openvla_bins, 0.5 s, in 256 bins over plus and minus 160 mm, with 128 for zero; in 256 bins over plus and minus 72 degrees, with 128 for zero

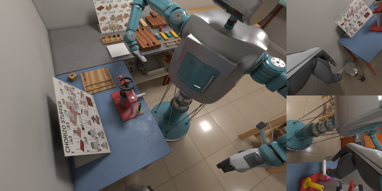R -32 -167 925, -25 86 44, 94 33 -10, 19, tips 15 23 124, 15 71 125, 6 44 74. L 312 261 513, -10 56 82, 94 -23 27, 19, tips 15 -23 124, 16 -70 125, 6 -44 74. Base. Camera 840, 10 -55 -83

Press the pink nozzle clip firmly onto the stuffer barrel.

113 173 117 125 149 160 93 128 123 128 129 134 128 128 128 128 128 128 128 128 128 128 49 128 128 128 128 128 128 128 128 128 128 128 128
